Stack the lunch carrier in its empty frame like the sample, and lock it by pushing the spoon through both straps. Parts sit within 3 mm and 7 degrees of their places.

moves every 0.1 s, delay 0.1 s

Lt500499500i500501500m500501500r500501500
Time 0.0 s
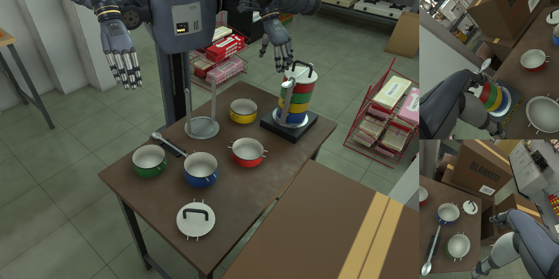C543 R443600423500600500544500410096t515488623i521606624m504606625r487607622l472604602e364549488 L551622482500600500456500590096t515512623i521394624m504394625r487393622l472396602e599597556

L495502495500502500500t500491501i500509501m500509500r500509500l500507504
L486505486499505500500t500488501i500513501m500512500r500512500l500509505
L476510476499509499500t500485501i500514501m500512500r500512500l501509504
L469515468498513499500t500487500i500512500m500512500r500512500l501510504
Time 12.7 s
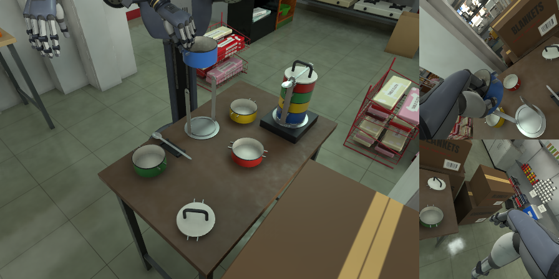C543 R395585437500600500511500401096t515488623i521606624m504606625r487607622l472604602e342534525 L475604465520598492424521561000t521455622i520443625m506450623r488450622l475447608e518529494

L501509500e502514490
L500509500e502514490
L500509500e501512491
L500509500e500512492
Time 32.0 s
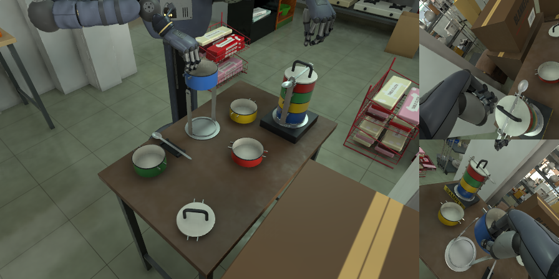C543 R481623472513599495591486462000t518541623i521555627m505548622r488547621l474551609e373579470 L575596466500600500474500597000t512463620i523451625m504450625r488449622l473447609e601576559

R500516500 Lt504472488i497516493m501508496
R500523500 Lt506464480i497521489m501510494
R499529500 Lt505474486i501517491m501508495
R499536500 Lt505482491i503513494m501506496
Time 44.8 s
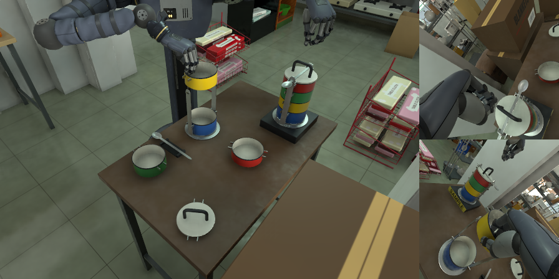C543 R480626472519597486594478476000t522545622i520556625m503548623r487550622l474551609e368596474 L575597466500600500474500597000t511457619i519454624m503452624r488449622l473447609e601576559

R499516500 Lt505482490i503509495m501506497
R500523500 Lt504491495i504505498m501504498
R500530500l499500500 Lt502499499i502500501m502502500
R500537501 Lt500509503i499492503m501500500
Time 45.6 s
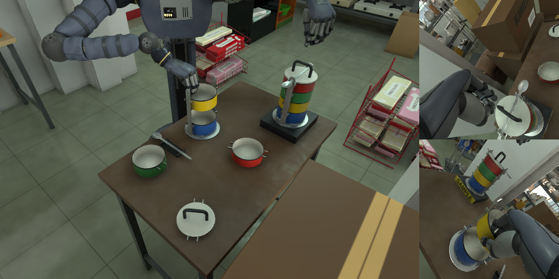C543 R480652472519597487594478476000t522545622i520557625m503548623r487550622l473552609e367612480 L575596466500600500474500597000t512464620i523448626m504451625r488449622l473447609e601576559

R500525501 Lt506466483i497520489m501509494
R500512500l500498499 Lt506468482i497518490m501510494
Lt504479489i499512494m500508496
Lt504487494i502508497m500507497
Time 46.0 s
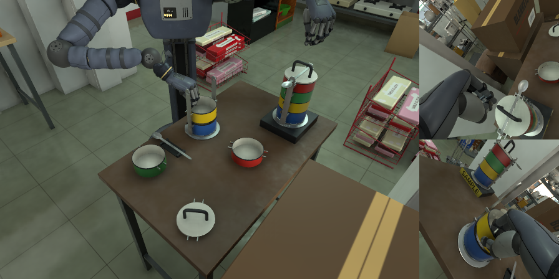C543 R480661472519597486594478476000t522545622i520557625m503548623r487550622l473552609e367616482 L575597466500600500474500597000t512454618i520454624m504450625r488449622l473447609e601576559

Lt504495497i505504499m501504498
Lt503504500i504499501m502502499
Lt500511502i500494502m501500500
R500500501
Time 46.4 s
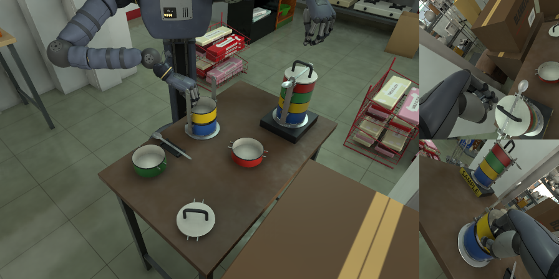C543 R480661472519597486594478476000t522545622i520557625m503548623r487550622l473551609e367616482 L575596466500600500474500597000t513457619i523452625m504450625r488449622l473447609e601576559

R500502501 Lt500506502
R500504501 Lt502490497i499504498m500503498
R500505501l501497499 Lt504472489i498513494m501508496
R500504501 Lt506464480i498517490m501511494
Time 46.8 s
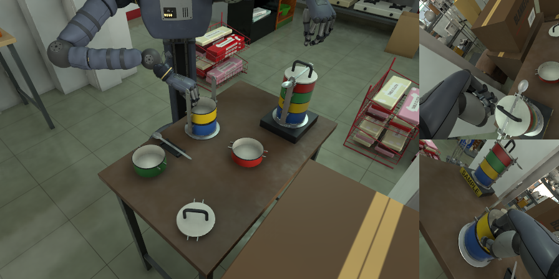C543 R480662472519597486594478476000t522545622i520557625m503548623r487550622l473551609e367616482 L575596466500600500474500597000t513462620i522454624m504451624r488449622l473447609e601576559

R500503500 Lt506472485i501514492m501508496
Lt506481490i503509496m499507496
Lt504490495i504505498m498505497
Lt503499499i502499501m500503499
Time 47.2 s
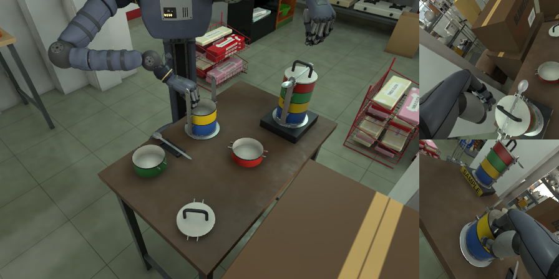C543 R480663472519597486594478476000t522545622i520557625m503548623r487550622l473551609e367617482 L575596466500600500474500597000t511455618i521455623m504450625r488449622l473447609e601576559

Lt501508502i500491503m501501499
Rt494528484i499478489m502492495 Lt501510503i500492503m500501500
Rt495512495i500491497m501497498l500499500
R500499500t500499500i499500500m500501500l500501500 Lt501501501i500498501m500501500
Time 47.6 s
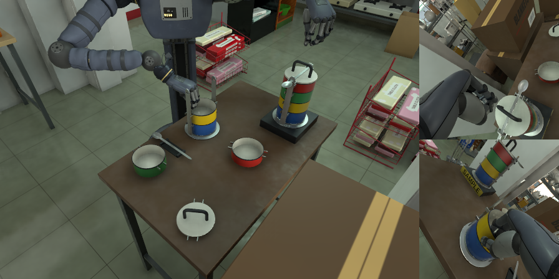C543 R480663472519597486594478476000t523545622i521557625m504548623r487550622l474551609e367617482 L575596466500600500474500597000t512462620i523451625m503450625r488449622l473447609e601576559

Rt499498500i499502500m499502500r500502500l499502500 Lt503482493i498510496m501506497
R500499500t499497500i500503500m499503500r500504500l498504500 Lt505467483i497519490m501510494
R500498500t498497500i500504500m499504500r500505500l499504500 Lt505469482i497518490m501510494
R500497500t496488501i500511500m499514501r500511500l500515500 Lt504479489i499512493m502507495
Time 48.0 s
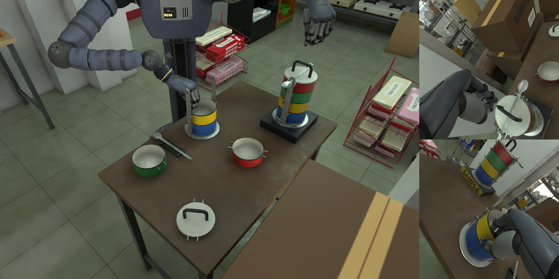C543 R480663472519597486594478476000t523542622i520559625m503551623r487551621l473553609e367617482 L575596466500600500474500597000t513455618i522454624m503452625r488449622l473447609e601576559

R500489500t494485502i501510500m500512501r500514500l500514500 Lt504488494i502508496m503505497
R499479500t495489502i501505500m500511502 Lt503496497i504504499m502504498
R497475501t496495501i501499500m502505501r500506500l500505500 Lt502504501i504499501m500503499
R495478503t498498500m502503501l500502500 Lt499511503i500494503m500501500
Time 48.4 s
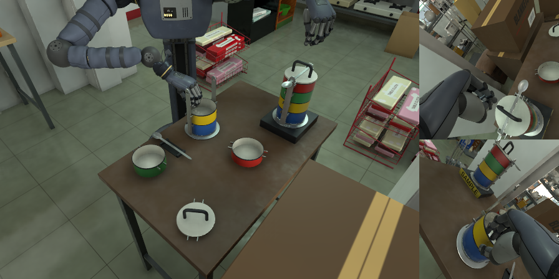C543 R480657472519597486594478476024t517528624i521569625m502565625r487566621l473568609e367613481 L575596466500600500474500597000t513454618i524454624m504450625r488449622l473447609e601576559

R487486504500504501500r500501500
R477494503501509501500t499499500
R473500498502514501500 Lt502490497i499506498m500503498
R474501491503517501500e485500512 Lt505473488i497515493m501508496
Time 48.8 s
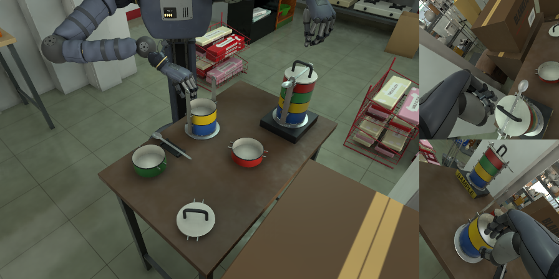C543 R473652473517597485592479467025t515526624i521567625m504567625r487568621l473570609e360612485 L575597466500600500474500597000t512464621i523450626m504450625r488449622l473447609e601576559

R479501486503518502500 Lt507464480i497520489m501511494
R483501482503519502500 Lt505474485i500516491m501509495
R487501481503519502500 Lt505482491i502512494m500507496
R488500481502519501500 Lt504491495i503506498m499505497
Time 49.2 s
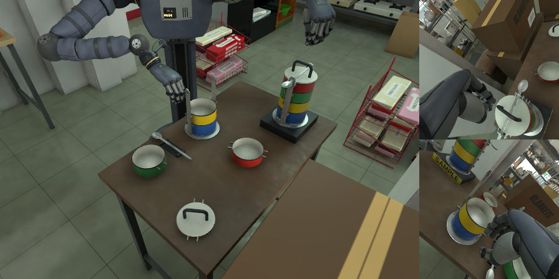C543 R464653466511598486580483443026t515526624i521567625m504567625r487568621l473570609e358613487 L575597466500600500474500597000t511455619i518452624m506450625r488449622l473447609e601576559

R490500481502519501500 Lt503499498i505502500m499503498
R492500480503519501500 Lt502507502i505498502m500501500
R494500480503519501500 Lt501509502i502496501m500499500
R495499480503519500500 Lt500508502m500499500
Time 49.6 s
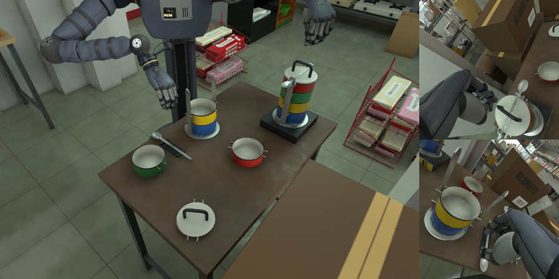C543 R460653458506599488561486422026t515526624i521567625m504567625r487568621l473570609e361616486 L575596466500600500474500597000t513459619i523450626m504450625r488449622l473447609e601576559

R495499481503519500500e512502493 Lt501492497i499505498m500503498
R495499481502518500500e513501492 Lt504474489i497513494m501508496
R496500481502519500500e514503492 Lt506464480i498517490m501511494
R497500481503519499500 Lt506473485i500513492m501508495
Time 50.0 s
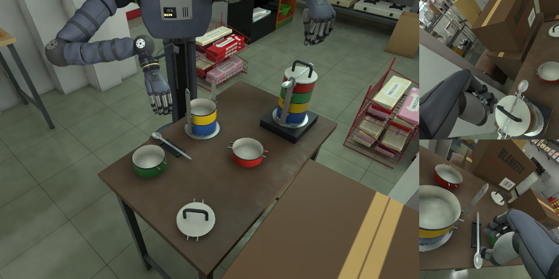C543 R458652450504599490537490408026t515526624i521567625m504567625r487568621l473570609e367617483 L575596466500600500474500597000t511457619i520455624m504451624r488449622l473447609e601576559

R498499480503519499500 Lt505482491i502508496m500506497
R498500480502519499500 Lt504491496i504504499m499505498
R498500481502519499500 Lt502500499i502499501m498503499
R498500481502518499500 Lt501509502i500492503m499502499
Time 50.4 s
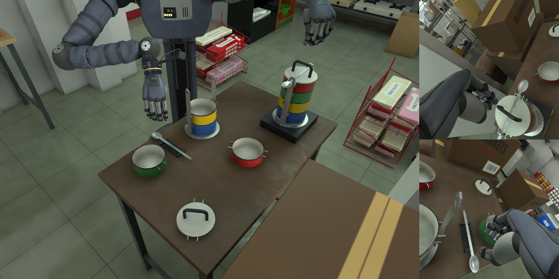C543 R457652443503600493513493401026t515526624i521567625m504567625r487568621l473570609e372618481 L575596466500600500474500597000t512454618i524458623m504448626r488449622l473447609e601576559

R499500480502518499500 Lt501510503i499492503m500501500
R500500479502519498500 Lt501508503
R501501479502519498500e520500492 Lt501500501i500499500m501501499
R501502479502519498500e520499492 Lt503481493i498511495m501506497
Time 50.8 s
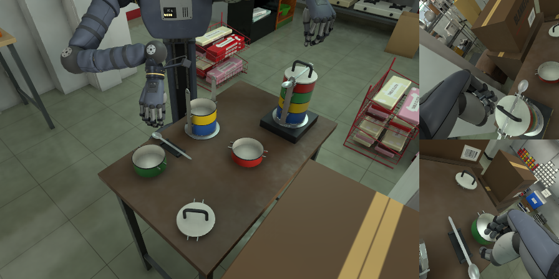C543 R457652433504600496482497402026t515526624i521567625m504567625r487568621l473570609e382620477 L575596466500600500474500597000t513464621i523449626m503450626r488449622l473447609e601576559

R501503479502519498500 Lt506466483i497520490m501510494
R502505479501519498500 Lt506468482i497518490m501510494
R503508479501519498500 Lt504479489i499513494m501507496
R504511479501518497500 Lt504488493i501509496m502505497
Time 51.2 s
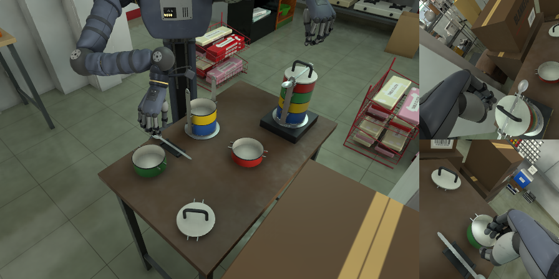C543 R457654425506600498458500409026t515526624i521567625m504567625r487568621l473570609e389620475 L575596466500600500474500597000t512453618i520453624m502451624r488449622l473447609e601576559

R504517483501518497500 Lt504496497i504505499m502503499
R503522487500518497500 Lt503504500i505500500m502502499
R502521492500515498500 Lt500511503i500495502m501500501
R501518497500511499500
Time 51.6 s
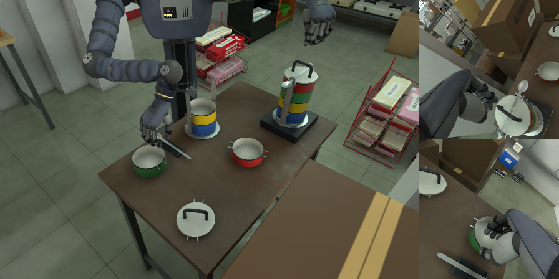C543 R459662417510599497433505426026t515526624i521567625m504567625r487568621l473570609e401624475 L575596466500600500474500597000t513457619i523453624m504451625r488449622l473447609e601576559

R500510500500506499500 Lt500507502
R500504501 Lt501490496i499505498m500503498
Lt504473487i497516492m500508495
Lt506464480i497521488m501511493
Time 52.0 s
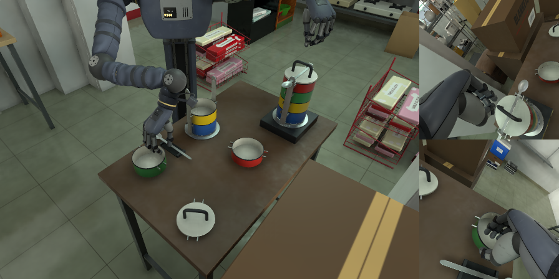C543 R459666417511599496428506431026t515526624i521567625m504567625r487568621l473570609e402625476 L575596466500600500474500597000t513459619i522453624m504452625r488449622l473447609e601576559

Lt506473486i500515492m501508495
R500505500 Lt506482491i502510495m501506497
R500512499499500500500e499501501 Lt504491495i503505498m501505498
R500518499 Lt504499499i505501500m502502499
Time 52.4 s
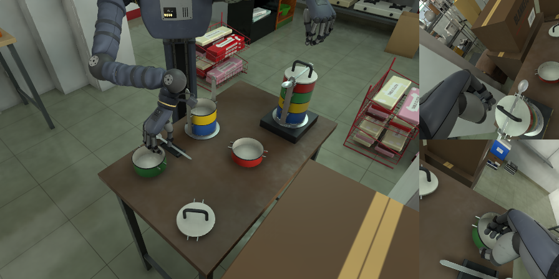C543 R459667417511599496428505431026t515526624i521567625m504567625r487568621l473570609e402626476 L575596466500600500474500597000t510456619i517453624m502451625r488449622l473447609e601576559

R500519499 Lt503507502i506496502m501500500
R500520501 Lt501509502i502494502m501499500
R500518500 Lt500508502
R500512500 Lt501492498i499506498m501503499
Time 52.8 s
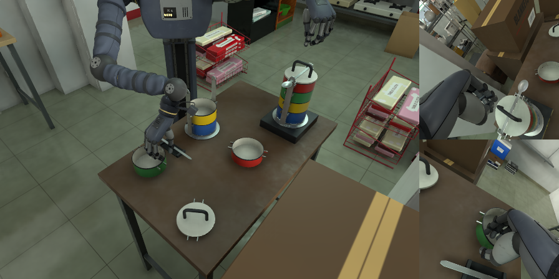C543 R459675417511599496428505431026t515526624i521567625m504567625r487568621l473570609e403628478 L575596466500600500474500597000t513462620i524450626m504450625r488449622l473447609e601576559

R500504500 Lt504474489i497515493m501508496
Lt506464480i497519489m501511494
Lt505474485i500516491m501508495
Rt500502500i500497500m500497500r500498500l500498500 Lt506482491i504511495m500507496
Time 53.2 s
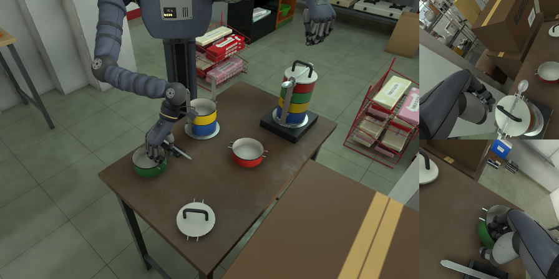C543 R459678416511599496428505431026t515526624i521567625m504567625r487568621l473570609e403629478 L575596466500600500474500597000t510455619i518453624m504450625r488449622l473447609e601576559

Rt500505500i500495500m500495500r500495500l500495500 Lt504491495i504506498m499505497
Ri500495500m500494500 Lt502499500i501500501m499503499
Rt500504500i500495500m500494500r500495500l500495500 Lt500509503i499492503m501501500
Rt500504500i500495500m500494500r500495500l500495500 Lt500511503i499493502m501500500
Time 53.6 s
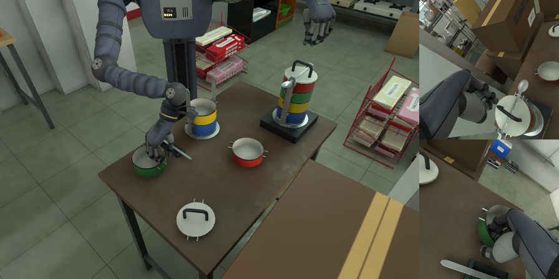C543 R459678416511599496428505431016t515531624i521562626m504562626r487563621l473565609e403629478 L575596466500600500474500597000t513455618i524454624m503450625r488449622l473447609e601576559

Rt500504500i500494500m500494500r500495500l500495500 Li500495502
Rt500504500i500494500m500494500r500495500l500495500 Lt501501500i499500500m500501499
Rt500504500i500494500m500494500r500495500l500495500 Lt503481493i498512495m501506497
Rt500504500i500495500r500495500l500495500 Lt506466484i497520490m501510495
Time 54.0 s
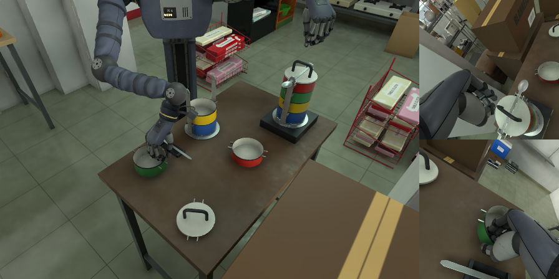C543 R459677416511599496428505431006t515535624i521557626m504555626r487558622l473560609e403629478 L575596466500600500474500597000t513464621i523449626m504450625r488449622l473447609e601576559

Rt501510497i499493497m500498498r500492500l500492500 Lt505468483i497518490m501510495
Rt502522491i499488494m500496497 Lt504480489i498513493m501507496
Rt504532484i498482491m500493496 Lt504489494i501509496m503505497
R500499500t503529486m500495497 Lt503497497i503505498m502503498
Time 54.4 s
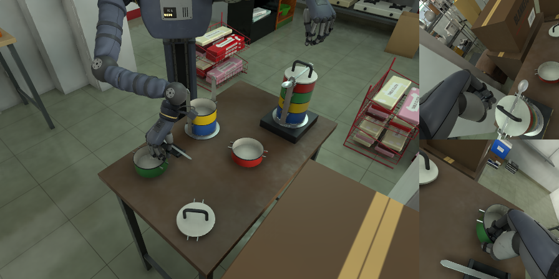C543 R459678416511599496428505431000t517539624i521555626m504549624r487549622l473552610e403629478 L575596466500600500474500597000t511453619i518452624m502451625r487449622l473447609e601576559

R500488501500499500500t501529486i497480491m501495498r500498500l500497499 Lt501505500i503501500m501502499
R501474502500497500500m501497499r501495498l497497499 Lt499511503i500495502m500500501
R504460505499492502500t498529486r501494497 Lt499510503
R509453509499486503500t498528485i500479490m500495497l499498499e492481489 Lm501499500
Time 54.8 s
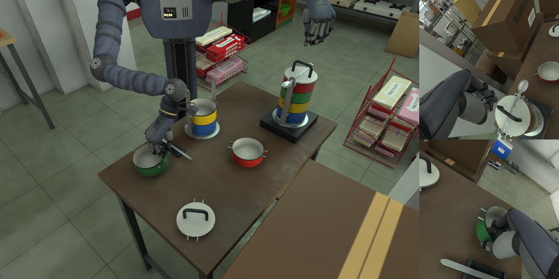C543 R460670417511599496430505428000t520542623i519554626m505548624r488546621l473550609e401626477 L575597466500600500474500597000t513460620i523450626m504451625r488449622l473447609e601576559

R513452511499482503500t498530483i501476488m500493496l500498500e493479488 Lt501490497i499507498m501503498
R515455512499481503500t499534479i501474486m501492495e496480489 Lt504473488i497517492m501507495
R516459512499481503500t499535478i500473485r501497498 L500500500t506464480i496521488m501510494
R516462511499481503500t498535478l500498499 Lt505474485i500516491m500509495
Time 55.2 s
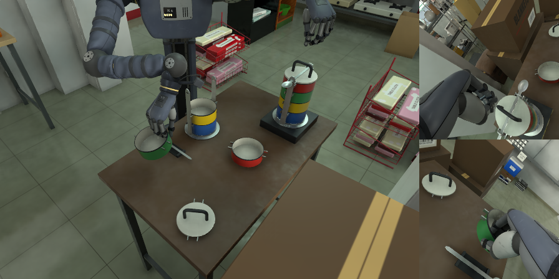C543 R465651422507600496451500413000t521542623i520554625m506547623r487545620l473549609e399618472 L575597466500600500474500597000t511457619i517452624m504451624r488449622l473447609e601576559

R516465512498481503500t496535479i499473486r501497499 Lt505482491i503511495m501507497
R516466514498481503500 Lt504491495i503506498m502504498
R516468515498481502500 Lt502499499i501501500m502502499
R516470516498481502500e499484494 Lt500508502i499494502m501500500
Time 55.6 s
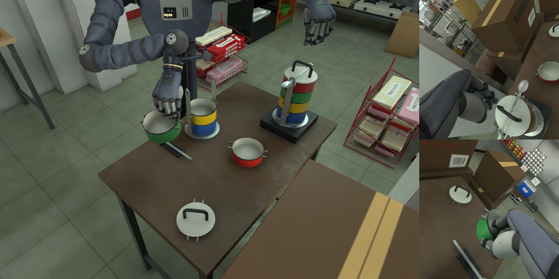C543 R472636427504600495477496403000t521542623i520554626m507547623r488544621l474548609e400611469 L575596466500600500474500597000t513454618i524455624m503451625r488449622l473447609e601576559

R515472519497481502500t494535478e499484494 Lt500510503i500494502
R515473521497481502500
R515475524497481502500 Lt501501501i500501500m500501500
R514477527497481501500 Lt503481493i498512495m501505497
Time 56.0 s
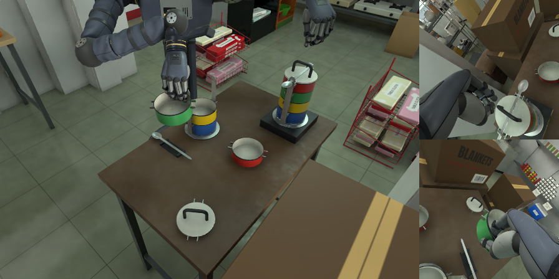C543 R478624435503600492505492400000t521542623i520554626m507547623r488544621l474548609e400605467 L575597466500600500474500597000t513464621i523449626m504451625r488449622l473447609e601576559

R513481531497481501500 Lt506466483i497520490m501509495
R512484534497481501500t493535478m498492495 Lt505468482i496518490m501510494
R511488538497481501500 Lt504479489i498512494m501507496
R509492541497481500500e499499500 Lt504487493i501509496m501506497
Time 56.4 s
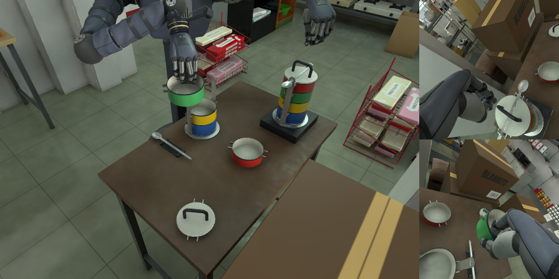C543 R484617449504599488533488406000t521542623i520554626m508547623r488544621l474548609e400604466 L575596466500600500474500597000t512454619i520453624m505451625r488449622l473447609e601576559

R506498545497481500500t492535479m497491495l500499500e498502501 Lt503495497i503505499m499504499
R504504548497481500500e499504502 Lt502504500i504500500m499502499
R502507544498485500500t491535478e499505501 Lt500510502i500495502m499500500
R500508535499489500500e501506502 Lt500509502
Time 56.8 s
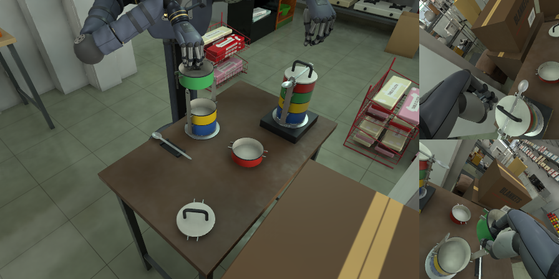C543 R487617468508599485557484420000t521542623i520554626m508547623r488544621l474548609e400605467 L575596466500600500474500597000t513457619i523453624m503451625r488449622l473447609e601576559

R500506520499494500500
Lt502490497i499505498m501503499
Lt504473488i497516492m501508496
R499499500 Lt506464480i497521488m501511494
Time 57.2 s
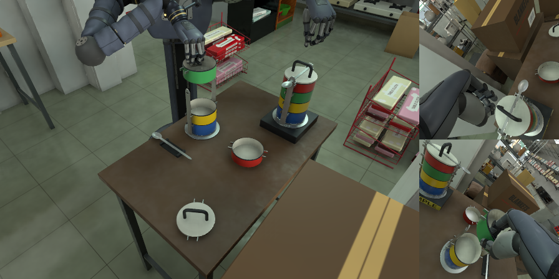C543 R487619475509598484563483424000t520541623i520553626m507547623r488544621l474548609e400606467 L575596466500600500474500597000t514459619i522452625m504452625r488449622l473447609e601576559

R499499500500499500500 Lt505474486i500516491m501508495
R499502500500497500500 Lt505482491i503512495m499506496
R500506499500495499500 Lt503491495i503507497m497505497
R499508499500494499500 Lt502500499i501501500m500503499
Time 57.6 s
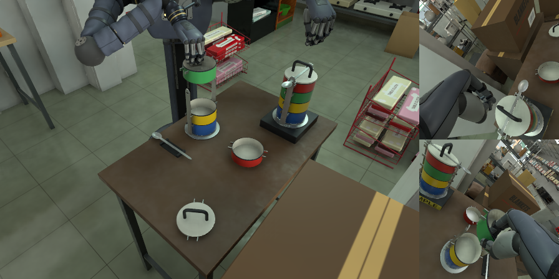C543 R486619475509598485565483426000t520541623i520553626m507547623r488544621l474548609e398607468 L575596466500600500474500597000t512453618i523456623m503450625r488449622l473447609e601576559

R499509499500495499500i498474486m498491494r501497498l501499499 Lt500509503i499492503m501501500
R500508500 Lt500511503i500493503m501500500
R500509500500499500500
R500509500m501494496 Lt501501501i499501500m501501500
